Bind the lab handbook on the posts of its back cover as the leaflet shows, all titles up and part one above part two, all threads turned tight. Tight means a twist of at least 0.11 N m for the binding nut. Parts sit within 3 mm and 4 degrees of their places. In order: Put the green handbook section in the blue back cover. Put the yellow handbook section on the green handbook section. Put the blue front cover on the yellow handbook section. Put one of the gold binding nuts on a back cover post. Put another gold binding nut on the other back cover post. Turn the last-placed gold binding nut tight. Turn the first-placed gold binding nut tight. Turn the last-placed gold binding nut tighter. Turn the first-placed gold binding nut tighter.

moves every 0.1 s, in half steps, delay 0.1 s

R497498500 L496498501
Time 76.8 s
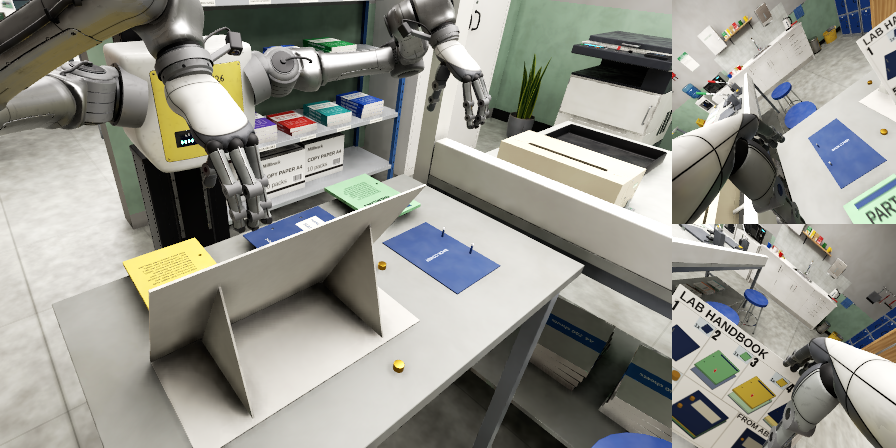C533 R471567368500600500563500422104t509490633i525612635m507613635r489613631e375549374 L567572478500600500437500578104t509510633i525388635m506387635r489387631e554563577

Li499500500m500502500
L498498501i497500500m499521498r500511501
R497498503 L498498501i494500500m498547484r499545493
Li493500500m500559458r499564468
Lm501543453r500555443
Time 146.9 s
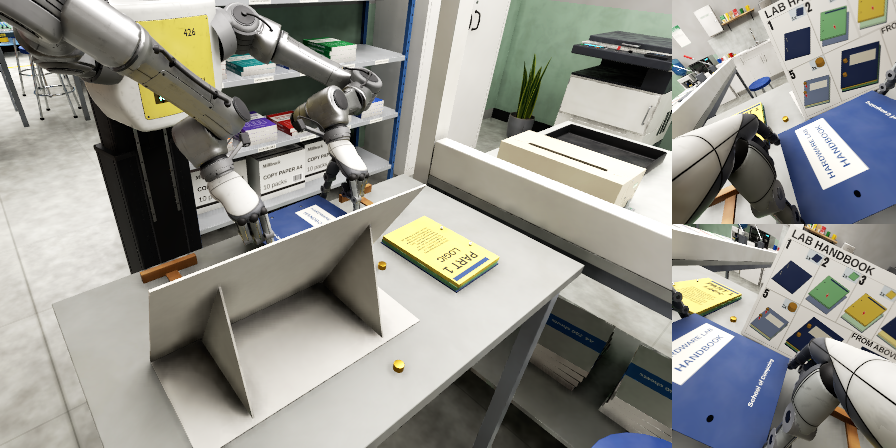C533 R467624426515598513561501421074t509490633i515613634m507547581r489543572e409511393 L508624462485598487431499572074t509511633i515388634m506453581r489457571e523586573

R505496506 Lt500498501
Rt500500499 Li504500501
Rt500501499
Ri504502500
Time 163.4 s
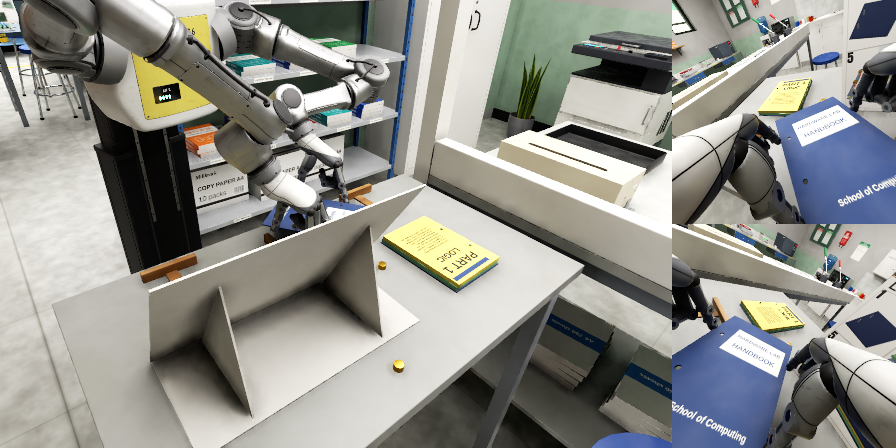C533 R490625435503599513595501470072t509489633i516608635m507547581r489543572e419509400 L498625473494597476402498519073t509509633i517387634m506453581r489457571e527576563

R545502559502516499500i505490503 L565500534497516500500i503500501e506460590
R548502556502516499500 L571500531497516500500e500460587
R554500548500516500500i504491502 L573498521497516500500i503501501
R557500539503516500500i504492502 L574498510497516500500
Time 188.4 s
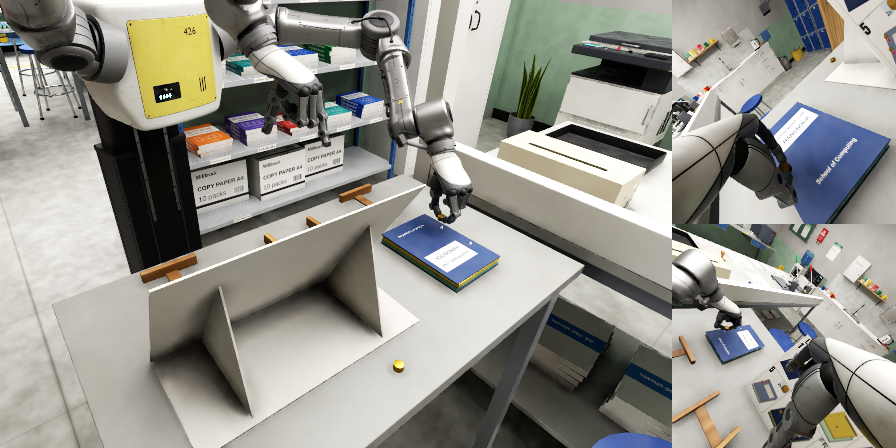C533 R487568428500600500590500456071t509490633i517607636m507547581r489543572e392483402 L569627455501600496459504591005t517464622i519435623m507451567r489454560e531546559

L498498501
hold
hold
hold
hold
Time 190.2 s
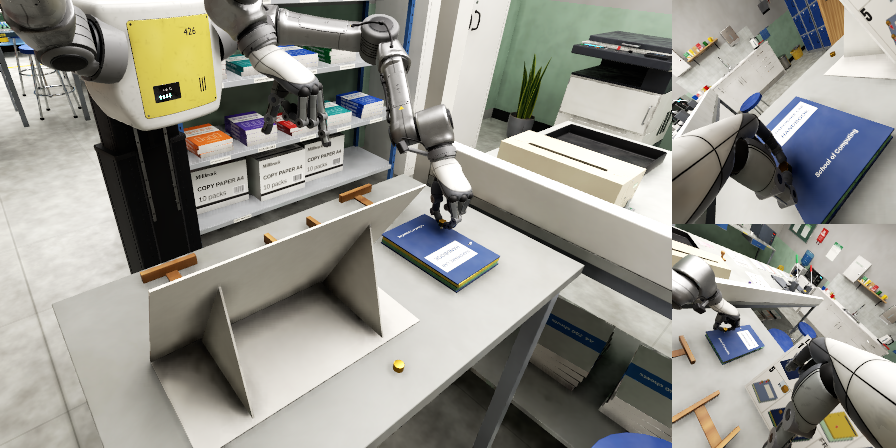C533 R487568428500600500590500456071t509490633i517607636m507547581r489543572e392483402 L569631455501600497459503591005t517464622i519435623m507451567r489454560e531549559

L497506500t500495498i501505498
Lt500498500i500502500
Lt500501500i500499500
hold
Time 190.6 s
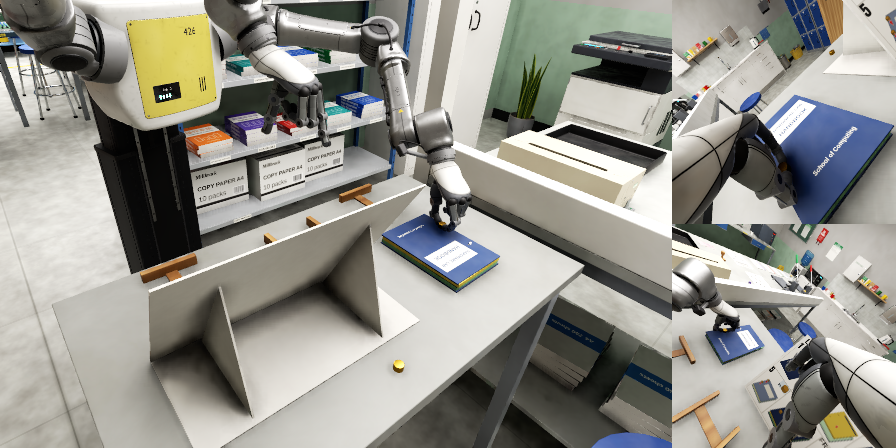C533 R487568429500600500590500456071t509490633i517607636m507547581r489543572e392483402 L569632455501600497460504591005t517465622i518435624m507451567r489454560e531550558

Lt500501500
Lt500501500i500499500
Lt499503500i499497500
Lt499505500i499495500
hold
Lt500502500m500501505r500502505
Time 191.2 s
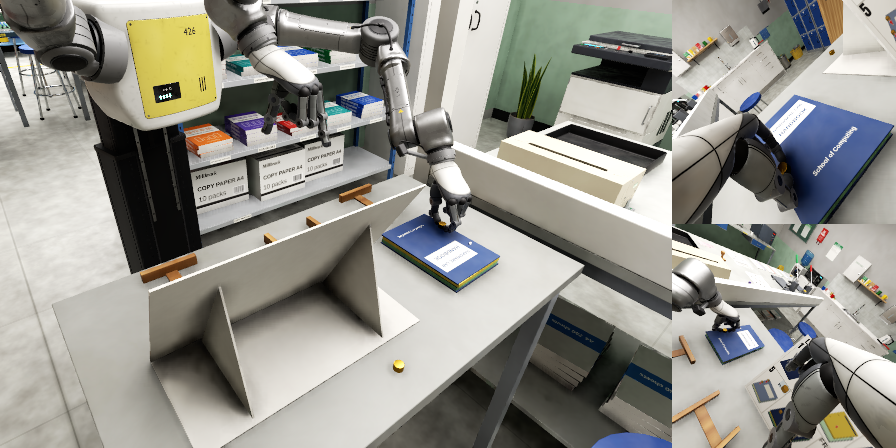C533 R487568428500600500590500456071t509490633i517607636m507547581r489543572e392483402 L569632455501600497460504591012t516469622i518430623m507451567r489454560e531550558

L497496503i500499500m500502508
L497484503i500499500m500501509r500501507
L498470501m500501507r500501506
L497458503m500500505r500501506
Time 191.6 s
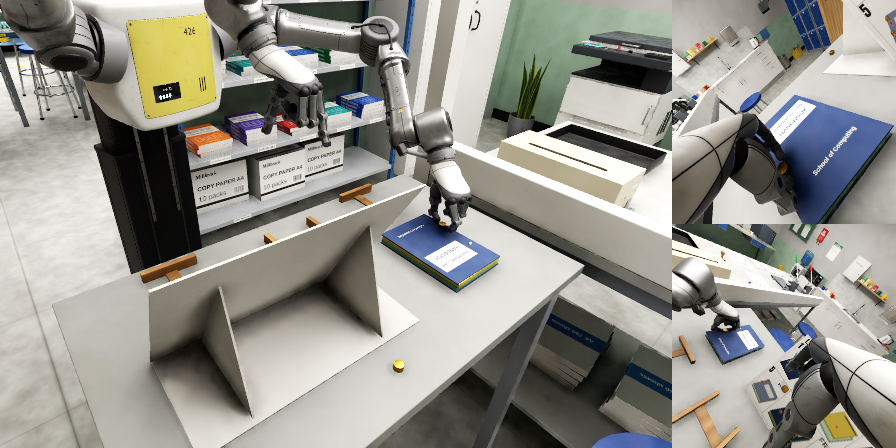C533 R487568428500600500590500456071t509490633i517607636m507547581r489543572e392483402 L569630455502600497460504591014t516470622i518428623m507453576r489455566e531549559

L497454505500502500500e501468502
Re503504500 L497448515500504500500e500458506
L497440524501508502500
L499424535503512500500
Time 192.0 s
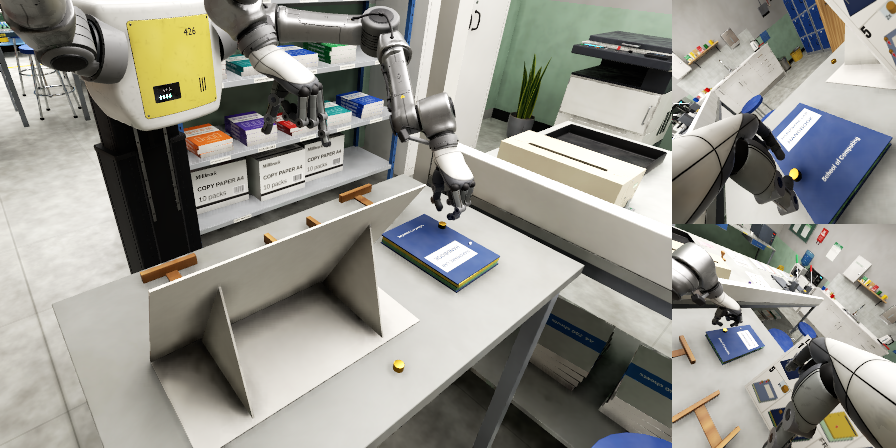C533 R487568428500600500590500456071t509490633i517607636m507547581r489543572e392483402 L569623456502600497461504592014t516470622i518428623m507453580r489457571e531543561

L498412541504514502500
L498412544504516502500t500501500
L497416542504516502500
L496432535504512502500
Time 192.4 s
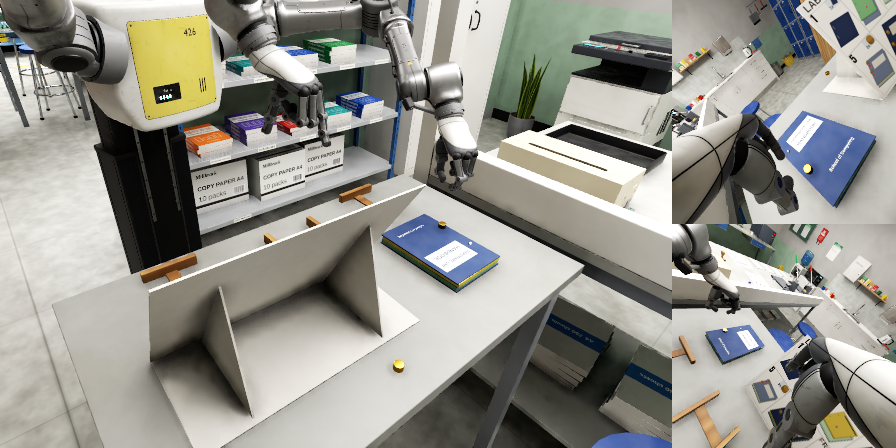C533 R487568429500600500590500456071t509490633i517607636m507547581r489543572e392483402 L569604465501600498471502596014t516471622i518428623m507453580r489457571e530529571

L498448525501508502500
L499472514501504502500
L498488504
hold
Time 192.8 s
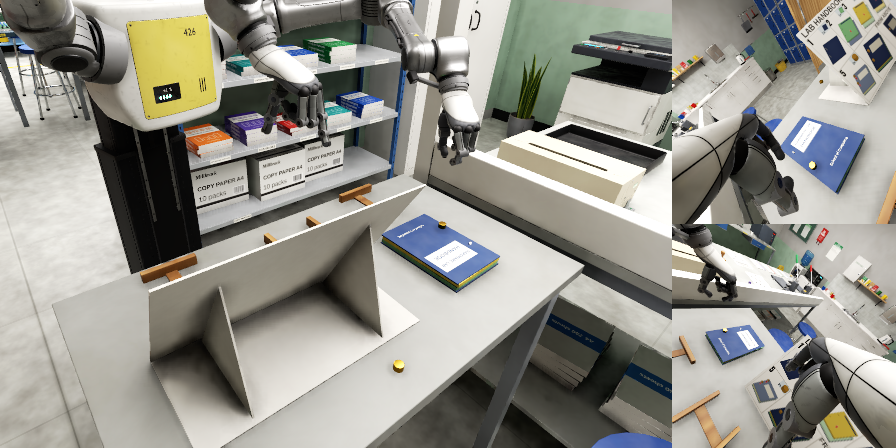C533 R487568429500600500590500456071t509490633i517607636m507547581r489543572e392483402 L569596470500600499476501597015t516471622i518428623m507453580r489457571e529527574

hold
L496496501
R496488501e505496496 L496488501e499488490
R496472501e505480496 L497472503e501472489
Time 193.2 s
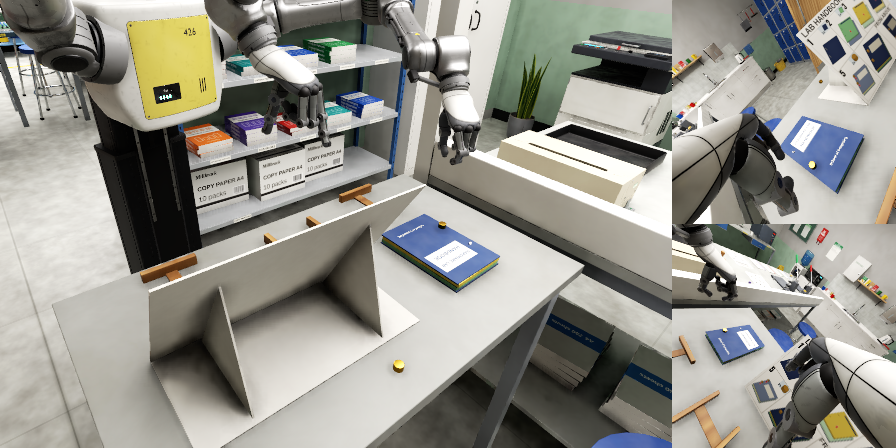C533 R487568428500600500590500456071t509490633i517607636m507547581r489543572e392483402 L569596470500600499476501597015t516471622i518428623m507453580r489457571e529527574

R497456500e504464499 L497454500e501460489
R497448500e503460500 L497444500e501458492
R497446500e502460499 L497446500e501460492
R497452500e504462499 L498452501e502462493
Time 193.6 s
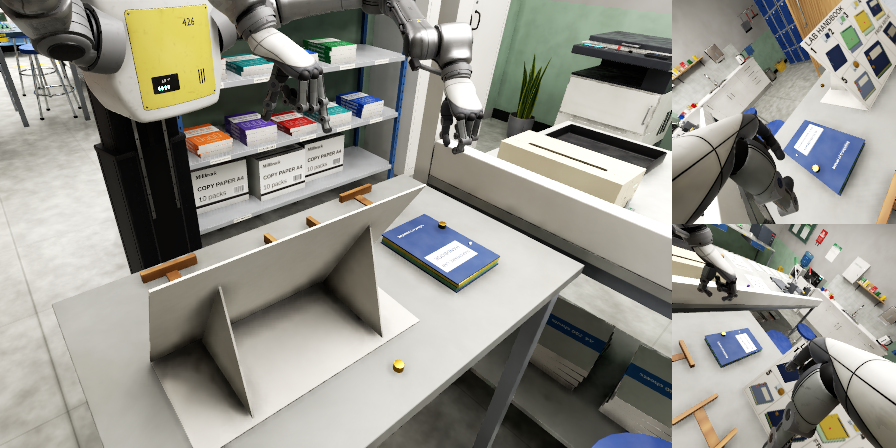C533 R487560429500600500590500456071t509490633i517607636m507547581r489543572e391476402 L569588470500600499476501597015t516471622i518428623m507453580r489457571e529519574

R497464500e509464498 L496466501e502466490
R498482501e512476498 L496482501e502480490
hold
hold
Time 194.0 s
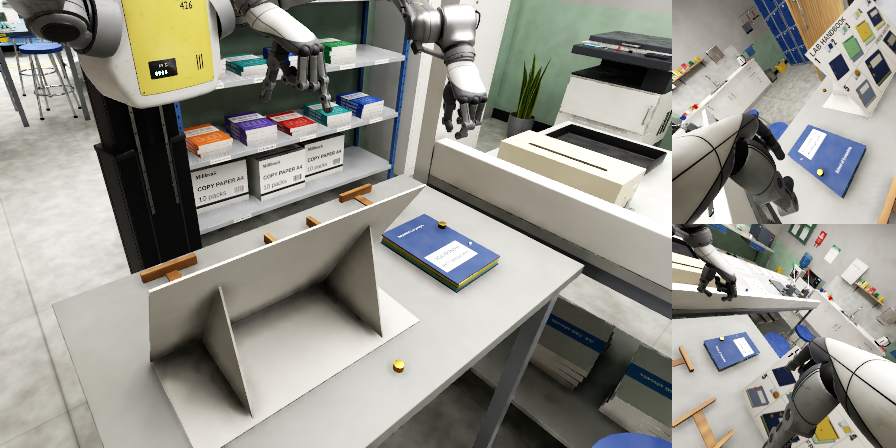C533 R487553429500600500590500456071t509490633i517607636m507547581r489543572e392468402 L569581470500600500476500597015t516471622i518428623m507453580r489457571e529511574

hold
L497494500
hold
R496498501 B503499496
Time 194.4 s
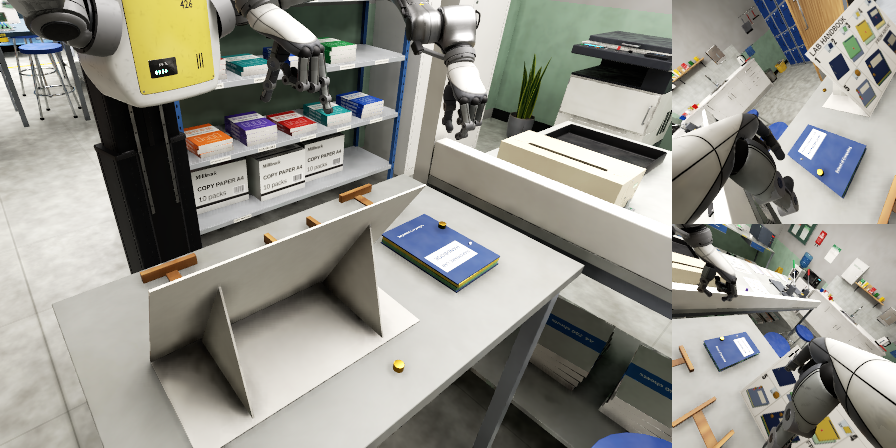C533 R487553429500600500590500456071t509490633i517607636m507547581r489543572e392468402 L569581470500600500476500597015t516471622i518428623m507453580r489457571e529511574

B510498489
B518496480
B526494472
B533492465
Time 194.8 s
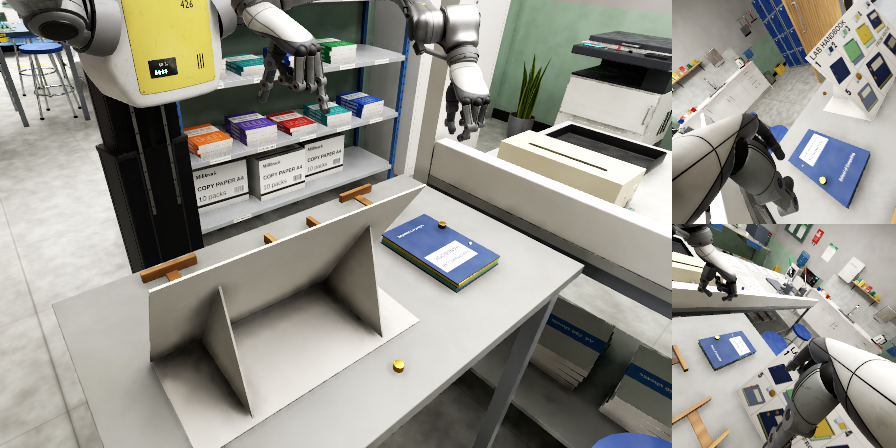C533 R486553424500600500588500453071t509490633i517607636m507547581r489543572e391469399 L569580462500600499478501598015t516471622i518428623m507453580r489457571e533511566

B539491458
B544489452
B547488448
B549487445
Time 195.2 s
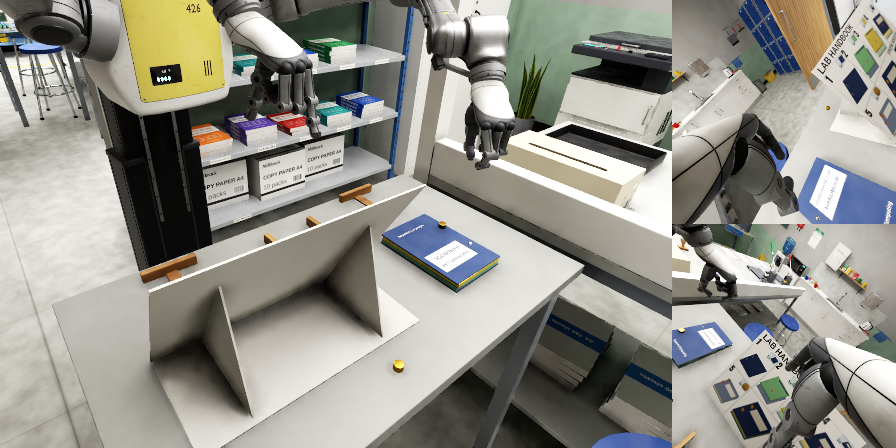C533 R482553396500600500581500442071t509490633i517607636m507547581r489543572e383469383 L570581423500600499492501600015t516471622i518428623m507453580r489457571e549511527

B550487443
B550487444
B549487446
B546488449
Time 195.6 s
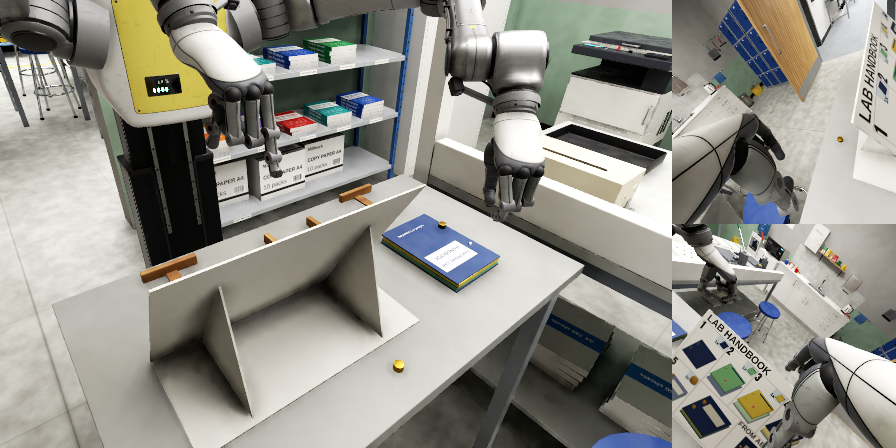C533 R471553364500600500571500430071t509490633i517607636m507547581r489543572e372468368 L563581377500600500508500600015t516471622i518428623m507453580r489457571e559511483

B542490454
B536491460
B530493467
B523495475
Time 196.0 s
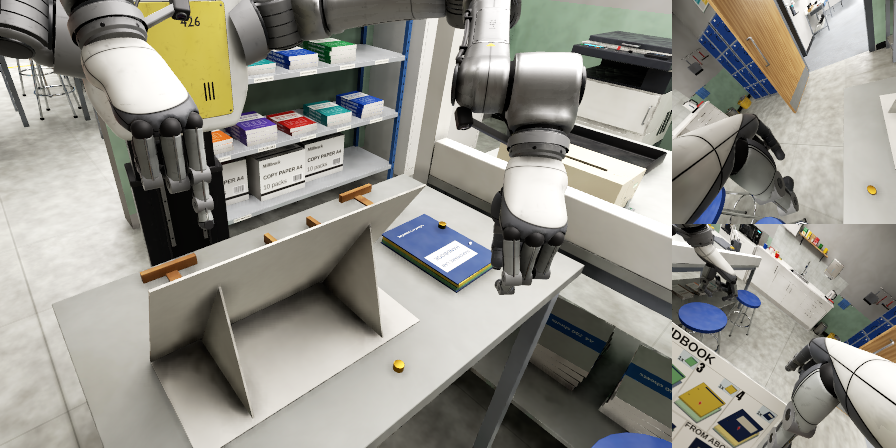C533 R460553341500600500562500421071t509490633i517607636m507547581r489543572e362468358 L552581342500600500520500598015t516471622i518428623m507453580r489457571e561511451

B515497483
hold
hold
hold
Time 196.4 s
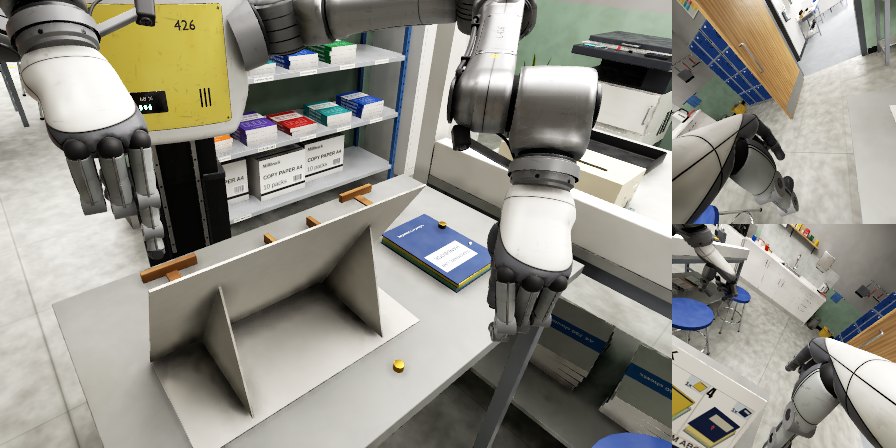C533 R455553334500600500558500419071t509490633i517607636m507547581r489543572e359468356 L547581331500600500524500597015t516471622i518428623m507453580r489457571e562511443

hold
hold
hold
hold
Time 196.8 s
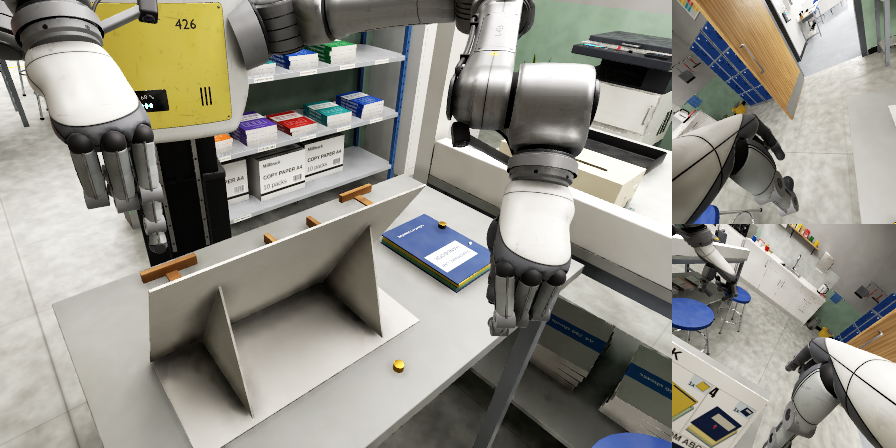C533 R456553335500600500558500419071t509490633i517607636m507547581r489543572e360468356 L548581332500600499524501597015t516471622i518428623m507453580r489457571e561511442

hold
hold
L504512517500508500500t500501500i500499500
L510528531500516500500
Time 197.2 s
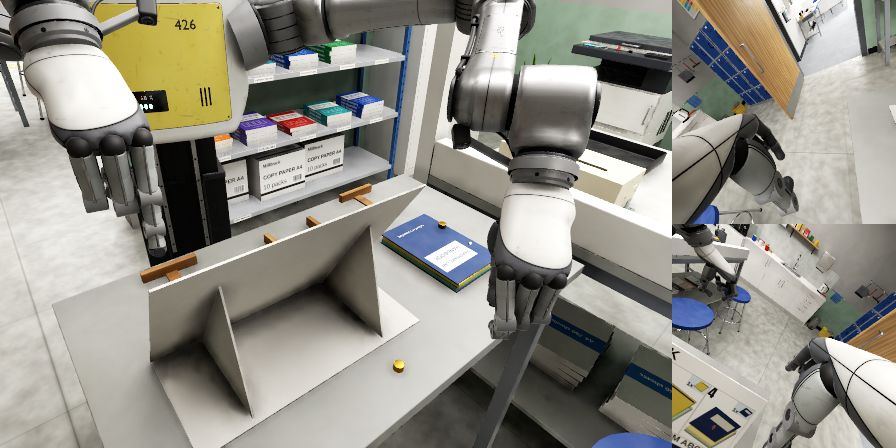C533 R455553335500600500558500419071t509490633i517607636m507547581r489543572e359468356 L548581332500600499525501597015t516471622i518428623m507453580r489457571e562512443

L515546545498524501500
L515556555498530501500
L512562561500534500500
L504564557500536500500
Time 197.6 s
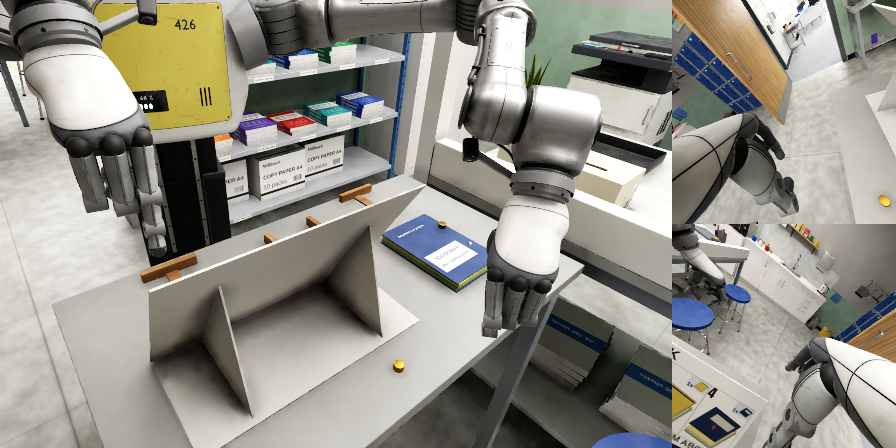C533 R456553334500600500558500419071t509490633i517607636m507547581r489543572e359468356 L551591341500600499542501591016t516472622i518427624m507453580r489457571e566519450

L493564551498538501500
L486566546498538501500e505550503
R497500500 L477566541500538500500e502546493
L469566534500538500500e498546488
